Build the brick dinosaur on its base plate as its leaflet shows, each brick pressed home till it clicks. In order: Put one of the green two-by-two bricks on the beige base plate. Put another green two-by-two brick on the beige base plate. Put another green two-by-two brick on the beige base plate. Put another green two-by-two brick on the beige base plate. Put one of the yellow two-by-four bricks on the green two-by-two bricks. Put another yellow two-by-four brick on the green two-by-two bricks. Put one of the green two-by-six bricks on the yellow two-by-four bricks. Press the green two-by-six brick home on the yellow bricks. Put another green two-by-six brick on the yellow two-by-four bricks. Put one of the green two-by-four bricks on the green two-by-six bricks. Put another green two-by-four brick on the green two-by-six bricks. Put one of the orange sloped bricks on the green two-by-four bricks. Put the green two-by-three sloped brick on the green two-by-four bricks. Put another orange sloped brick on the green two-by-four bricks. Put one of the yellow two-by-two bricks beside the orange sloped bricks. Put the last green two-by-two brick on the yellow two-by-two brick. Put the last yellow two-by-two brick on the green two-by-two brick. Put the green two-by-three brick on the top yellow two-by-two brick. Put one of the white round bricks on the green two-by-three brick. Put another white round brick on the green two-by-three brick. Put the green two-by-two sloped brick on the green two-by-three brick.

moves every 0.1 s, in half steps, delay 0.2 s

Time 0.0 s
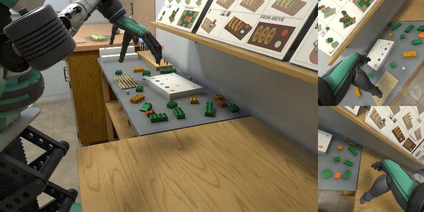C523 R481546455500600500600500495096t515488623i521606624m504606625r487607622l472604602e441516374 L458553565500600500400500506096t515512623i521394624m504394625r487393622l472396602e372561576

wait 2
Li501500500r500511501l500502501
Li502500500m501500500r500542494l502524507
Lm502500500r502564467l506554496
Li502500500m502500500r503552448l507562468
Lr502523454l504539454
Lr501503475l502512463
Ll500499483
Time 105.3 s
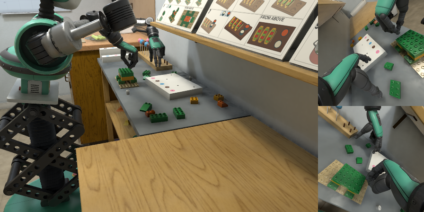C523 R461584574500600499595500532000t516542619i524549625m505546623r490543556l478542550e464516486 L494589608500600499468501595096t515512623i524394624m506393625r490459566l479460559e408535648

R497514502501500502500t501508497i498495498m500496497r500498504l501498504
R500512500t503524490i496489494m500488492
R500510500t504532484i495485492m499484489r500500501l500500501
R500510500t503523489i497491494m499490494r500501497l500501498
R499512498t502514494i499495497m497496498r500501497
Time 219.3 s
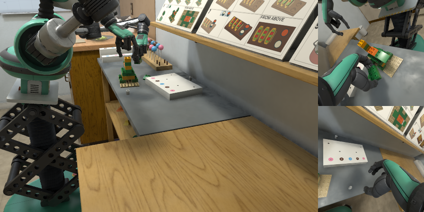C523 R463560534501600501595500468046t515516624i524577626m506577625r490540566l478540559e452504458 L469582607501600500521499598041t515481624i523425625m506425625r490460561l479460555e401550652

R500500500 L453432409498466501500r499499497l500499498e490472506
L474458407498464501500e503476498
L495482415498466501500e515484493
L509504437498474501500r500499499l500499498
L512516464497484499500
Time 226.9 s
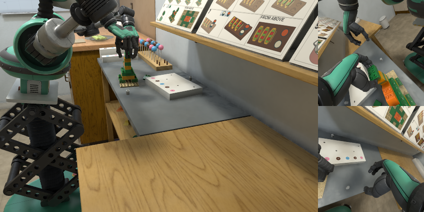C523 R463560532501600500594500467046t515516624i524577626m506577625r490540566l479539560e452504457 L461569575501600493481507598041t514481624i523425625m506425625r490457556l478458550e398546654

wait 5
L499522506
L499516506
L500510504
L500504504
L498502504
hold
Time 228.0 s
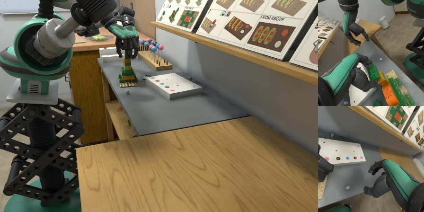C523 R463560532500600500594500467046t515516624i524577626m506577625r490540566l479539560e452504457 L461569575500600493481507598041t514481624i523425625m506425625r490457556l478458550e399547654

hold
hold
L500500500
L500496500
L500492500
L498488501
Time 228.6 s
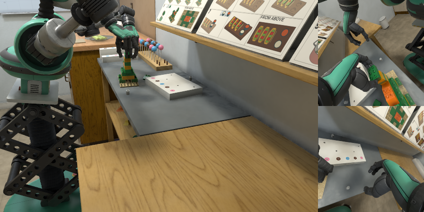C523 R463560532500600500594500467046t515516624i524577626m506577625r490540566l479539560e452504457 L461569575500600493481507598041t515481624i523425625m506425625r490457556l478458550e399546654

hold
hold
L500500500
hold
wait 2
L495502503502500499500
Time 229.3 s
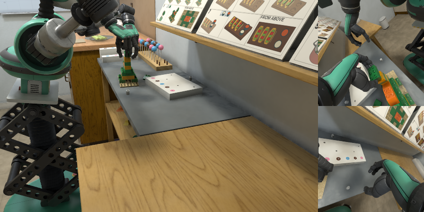C523 R463560532500600500594500467046t515516624i524577626m506577625r490540566l479539560e452504457 L461567575500600493481506598041t515481624i523425625m506425625r490457556l478458550e399546654

L491506508
L493506507502500499500
L498504501
L502504496
L504506495
L503506498
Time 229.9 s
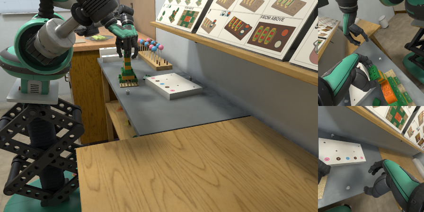C523 R463560532500600500594500467046t515516624i524577626m506577625r490540566l479539560e452504457 L460568577500600494481506598041t515481624i523425625m506425625r490457556l478458550e397546655

L502506499
L501506497
L502508496
L501508497
L497508499
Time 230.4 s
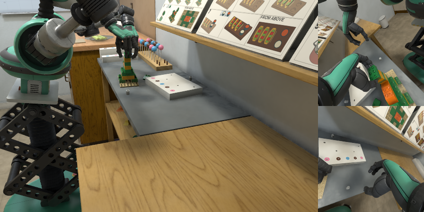C523 R463560532500600500594500467046t515516624i524577626m506577625r490540566l479539560e452504457 L460569576501600494481506598041t515481624i523425625m506425625r490457556l478458550e398546654

L498510501
L498514501
L498522504t502461486m500520493
L498530504
L500534504t504461486
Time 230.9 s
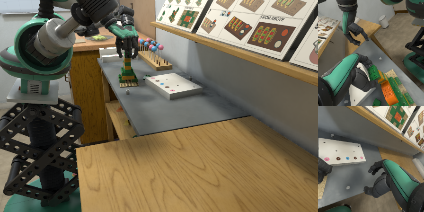C523 R463560532500600500594500467046t515516624i524577626m506577625r490540566l479539560e452504457 L460569576501600494481506598041t515481624i523425625m506425625r490457556l478458550e398547654

L500538504
hold
L500532504
Lt504469488i499518495m499517495
Lt503476492i499515496m499514496l500500501
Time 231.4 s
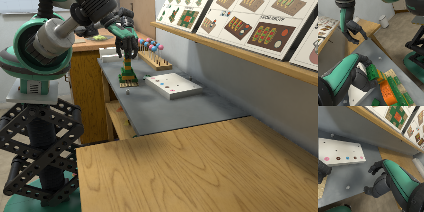C523 R463560532500600500594500467046t515516624i524577626m506577625r490540566l479539560e452504457 L460573576501600495481505598025t515472622i523431624m506432623r490457556l478458550e397548655

Lt502482495i499511498m500512497r500500501
L501518502
L501520502t502485495r500500501l501501501
hold
Lt502483494i499510497m500512495
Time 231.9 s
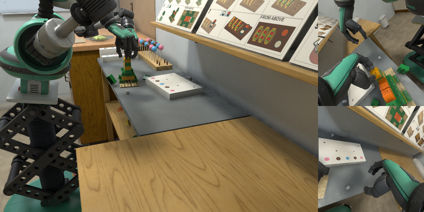C523 R463560532500600500594500467046t515516624i524577626m506577625r490540566l479539560e452504457 L460572576501600494481506598017t515465621i523435625m506433625r490457557l478458551e397548655

hold
Lt502481493i499511496m499513495
hold
Lt503479492i498512496m499514495
Lt503478491i498513496m500515494
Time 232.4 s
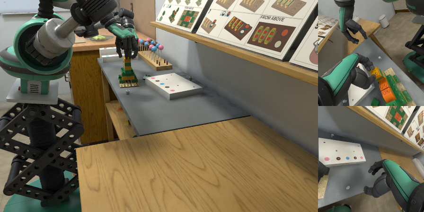C523 R463560532500600500594500467046t515516624i524577626m506577625r490540566l479539560e452504457 L460572576501600494480506598017t516466621i524435625m506432625r490458557l479459552e397548655

L499522503
L500522504t503476489i498514495m500516493r500500499
L500522507
L499524510t503475489i498515495m499517493l500499499e492502505
Le492502505
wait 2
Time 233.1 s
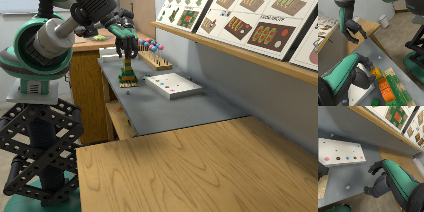C523 R463560532500600500594500467046t515516624i524577626m506577625r490540566l479539560e452504457 L460572576501600494480506598017t515465621i523434625m506432625r490458557l478459552e396548655

hold
hold
hold
L500526504
hold
hold
hold
L500526507
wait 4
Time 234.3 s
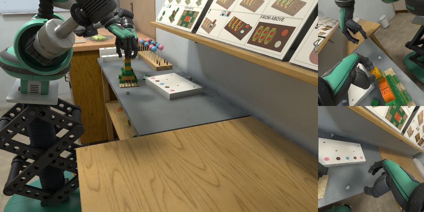C523 R463560532501600500594500467046t515516624i524577626m506577625r490540566l479539560e452504457 L460572577501600493481507598017t515465621i523434625m506432625r490458556l478458551e396547655

hold
L501526509
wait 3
L499528506
hold
L499528503
hold
hold
L499526506
hold
hold
L497526507
hold
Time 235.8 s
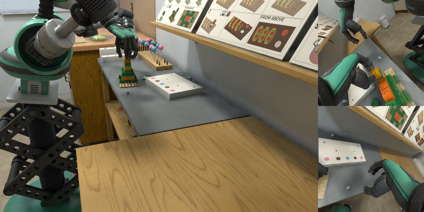C523 R463560532500600500594500467046t515516624i524577626m506577625r490540566l479539560e452504457 L460572577502600493480507598017t515465621i522434625m506432625r490458556l478458551e396548655

hold
L500526504
L501526502
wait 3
L498526504
hold
hold
L498526504
hold
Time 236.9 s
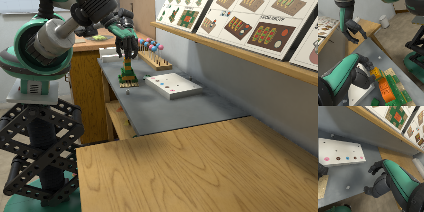C523 R463560532500600500594500467046t515516624i524577626m506577625r490540566l479539560e452504457 L460572577502600493480507598017t515465621i522434625m506432625r490458556l478458551e396548655

hold
hold
hold
L496528505
hold
hold
L498526504
hold
L497526502
hold
hold
L499526503
L500526504
hold
L500526504
hold
hold
L503526505
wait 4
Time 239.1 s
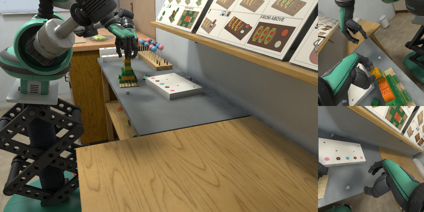C523 R463560532501600500594500467046t515516624i524577626m506577625r490540566l479539560e452504457 L460572577501600493481507598017t515465621i523434625m506432625r490458556l478458551e396548655

hold
L504526507
hold
hold
hold
L501530509
L498532511
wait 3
L499534510
L500536512
hold
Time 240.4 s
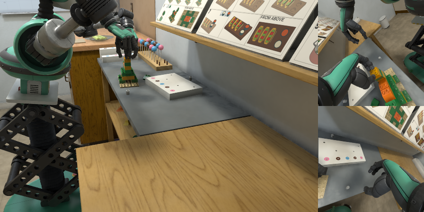C523 R463560532501600501594500467046t515516624i524577626m506577625r490540566l479539560e452504457 L460572577502600493481507598017t515465621i523434625m506432625r490458556l478458551e396548656

hold
hold
L500538512
L499538513
hold
hold
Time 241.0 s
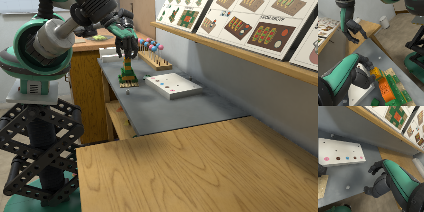C523 R463560532501600501594500467046t515516624i524577626m506577625r490540566l479539560e452504457 L460572577502600492481508598017t515465621i523434625m506432625r490458556l478458551e395548656

L500538512
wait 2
L500526507509502503500t503479491i499513496m500515494
L500514504512502504500t501495499i500503499m500505498r500501504l500500502
L500506500514500503500t500514503i501491501m500493501l501502504
L499498498511500502500t500520503i501486501m500489501r500502508l501503507
L499494498t500524502i501485501m500487501
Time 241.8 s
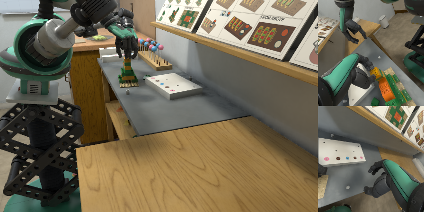C523 R463560532500600500594500467046t515516624i524577626m506577625r490540566l479539560e452504457 L460572577501600494481506598017t515465622i523434624m506432624r490458557l478458551e396548655

L500490500t500514500i501489500m500493500r500501505l500501504
L500476500503500501500t500504500i500497500m500498500
L498462501i500501500l500500501
L493458514l500500501e493478504
L486460533500498500500t500499500
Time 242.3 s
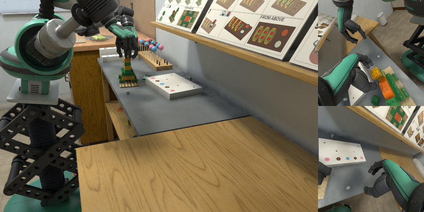C523 R463560532500600500594500467046t515516624i524577626m506577625r490540566l479539560e452504457 L460570577500600500481500598053t515487624i524418625m506420625r490460566l479461559e398546654

L477452557500494500500
L468442575500494500500
L460450593500492500500
L455466603501492502500e414488529
L456478602501492502500
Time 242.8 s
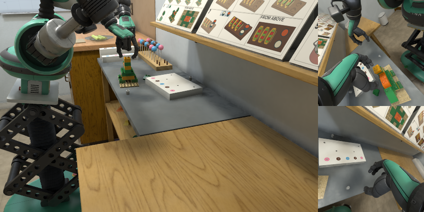C523 R463560532500600500594500467046t515516624i524577626m506577625r490540566l479539560e452504457 L455557587500600500478501598051t515486624i524420625m506420625r490460566l479461560e392541658

L461480594501492502500
L469486574501494502500
L479490552501496502500
L488496526
hold
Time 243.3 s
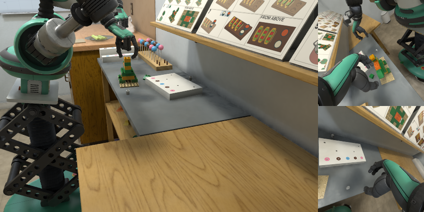C523 R463560532500600500594500467046t515516624i524577626m506577625r490540566l479539560e452504457 L445550611501600500471501596051t515486624i524420625m506420625r490460566l479461560e373539663

hold
hold
R500506496503508505500
R499514491509518513500
R500524486514528522500
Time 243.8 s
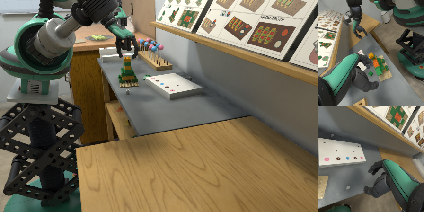C523 R463560532500600500594500466046t515516624i524577626m506577625r490540566l479539560e452504457 L444550615500600500470500596051t515486624i524420625m506420625r490460566l479461560e371539663

R501532483518534529500
R499536479519540530500
R495538477519540533500 L500500500
R491538475516542532500
R488538474513542532500
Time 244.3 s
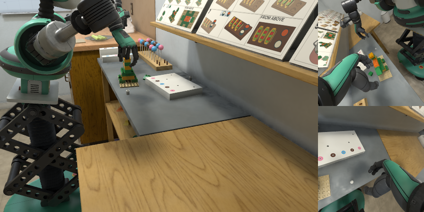C523 R462567529481597517578525443046t515516624i524577626m506577625r490540566l479539560e453510452 L444550614500600500470500596051t515486624i524420625m506420625r490460566l479461560e371539663

R486538471509542532500e490530466
R483538470507542533500e488530467
R482538471506542532500e486532464
R478538469504544533500e483534463
R477538467502544532500
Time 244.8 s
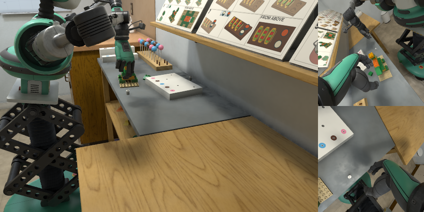C523 R458576523465586537542550424046t515516624i524577626m506577625r490540566l479539560e451520442 L444550615500600500470500596051t515486624i524420625m506420625r490460566l479461560e371540663

R475536469500544533500
R472536468497542533500
R471534466496542531500
R469534467493544530500
R469534467492544531500
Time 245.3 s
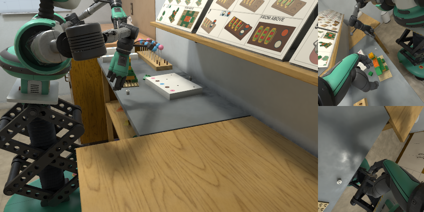C523 R451586516459574553495556417046t515516624i524577626m506577625r490540566l479539560e446528433 L444550615500600500470500596051t515486624i524420625m506420625r490460566l479461560e371539663

R469532467489544531500
R469532467488544529500
R468532468485542529500
R468530468485542529500
R468530468482542528500
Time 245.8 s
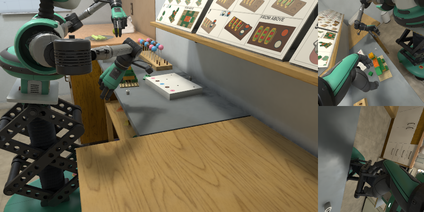C523 R444594508463569563450542424046t515516624i524577626m506577625r490540566l479539560e438537425 L444550615500600500470500596051t515486624i524420625m506420625r490460566l479461560e371539663

R471530469481544526500
R471530469479544526500
R472532471477542524500
R473534472476542522500
R473534472475542521500
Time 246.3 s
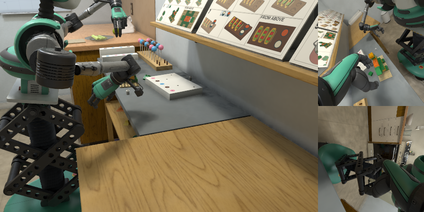C523 R437602500471571564417515446046t515516624i524577626m506577625r490540566l479539560e428543419 L444550615500600500470500596051t515486624i524420625m506420625r490460566l479461560e371539663

R473536472474542522500
R474540474472542520500
R473546477470542519500
R470550479469540518500
R465556479468540516500
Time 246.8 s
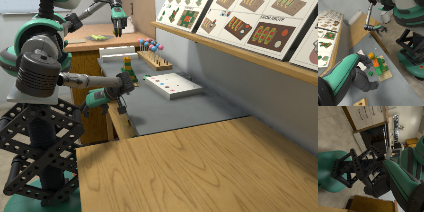C523 R430612493479580556403489480046t515516624i524577626m506577625r490540566l479539560e417546415 L444550615500600500470500596051t515486624i524420625m506420625r490460566l479461560e371539663

R462562482466540514500e484494494
R458568482467540512500e490490495
R459574484468538509500e497492499
R468584487469538503500e510498501
R482586495472538497500e521500503
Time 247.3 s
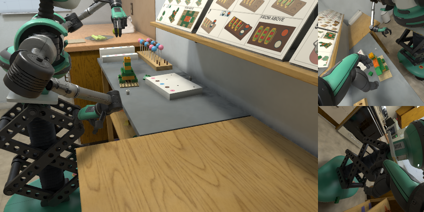C523 R421629488484592537405475520046t515516624i523577626m506577625r490540566l479539560e412545413 L444550615500600500470500596051t515486624i524420625m506420625r490460566l479461560e371539663

R494574499478530492500
R504552502487522491500
R505528504494512494500
hold
hold
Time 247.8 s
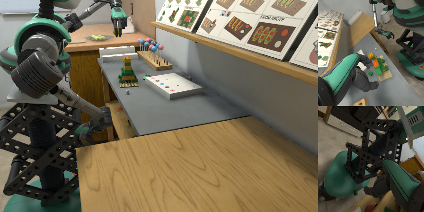C523 R419647486494597522414484549046t515516624i523577626m506577625r490540566l479539560e417546415 L444550615500600500470500596051t515486624i524420625m506420625r490460566l479461560e371539663

hold
R508514505500506496500t500495500i500505500m500505500
R518534512496514491500
R528554522497524488500
R538566533497530485500
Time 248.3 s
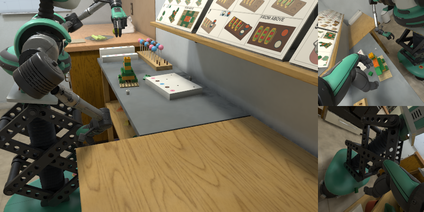C523 R420650487497598521416487552050t515514624i524579626m506580625r490540566l479539560e418547415 L444550615500600500470500596051t515486624i524420625m506420625r490460566l479461560e371539663

R541568542502534484500
R542564551505536485500
R539558561508538490500
R530556569509538496500
R509556573512536507500
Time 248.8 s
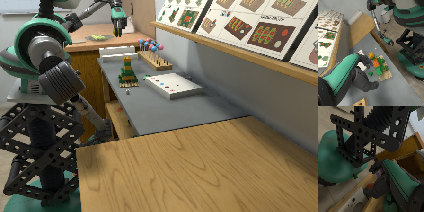C523 R431666497514597519432496573055t515512624i524582626m506582625r490540566l479539560e430554421 L444550615500600500470500596051t515486624i524420625m506420625r490460566l479461560e371539663

R489556571510532515500
R477562567506528520500
R475568561502524522500
R476572556501520523500
R480574553500516522500
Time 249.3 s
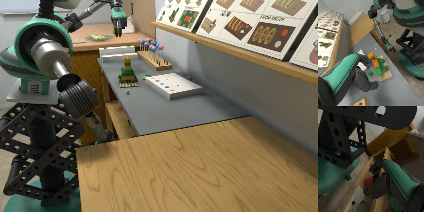C523 R431681514509597521456485589055t515512624i524582626m506582625r490540566l479539560e437571431 L444550615500600500470500596051t515486624i524420625m506420625r490460566l479461560e371539663

R482578550499512517500
R483582544499508513500
R487584539498504508500
R489582535499502506500
R492570529
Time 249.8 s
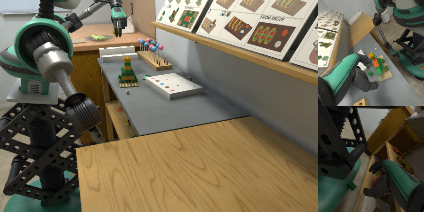C523 R426702527496598520469480593055t515512624i524582626m506582625r490540566l479539560e434591446 L444550615500600500470500596051t515486624i524420625m506420625r490460566l479461560e371539663

R494552520
R497526509
R497508502
hold
hold
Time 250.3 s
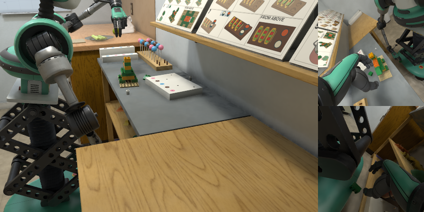C523 R424716532494598520470479593055t515512624i524582626m506582625r490540566l479539560e428603459 L444550615500600500470500596051t515486624i524420625m506420625r490460566l479461560e371539663

hold
hold
R503500501
R504500500
hold
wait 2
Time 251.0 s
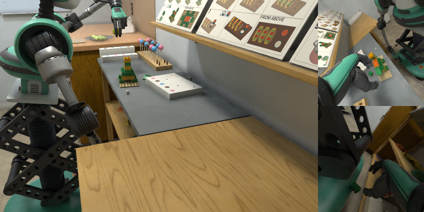C523 R424716532494598520470479593055t515512624i524582626m506582625r490540566l479539560e428603459 L444550615500600500470500596051t515486624i524420625m506420625r490460566l479461560e371539663

R497506499 L500506500e503512501
R494520499e498522497 L503522501e517546501
R493538500499500503500e501540494 L504542502498498501500e528580503
R496552498e507554496 L505554504e533598503
R500554500e509556496 L502556503e532598501
R503548501e513552494 L498550501e535594499
